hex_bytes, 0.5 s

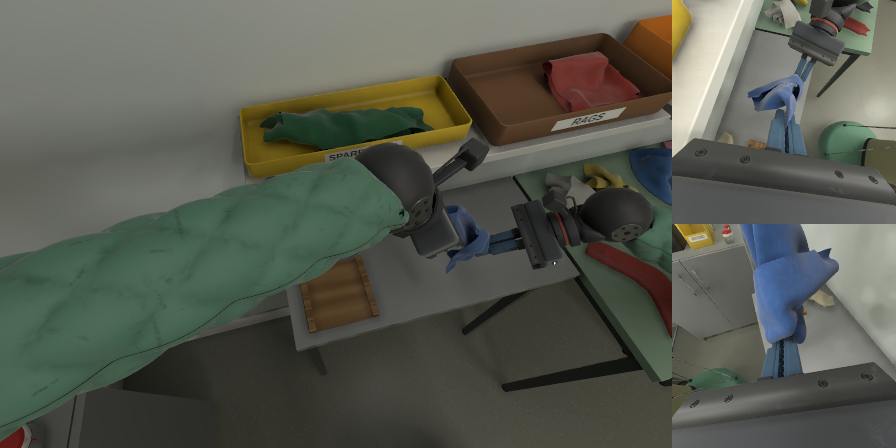R 262 548 278, -84 54 0, -7 -10 99, 3. L 153 413 254, 52 80 30, 31 15 -94, 2. Base. Camera 748, -2 85 52, 100 3 0

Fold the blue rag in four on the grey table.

7F77F48357FB81E80DF2480B7FB7E37FF7F0801FFF800800800
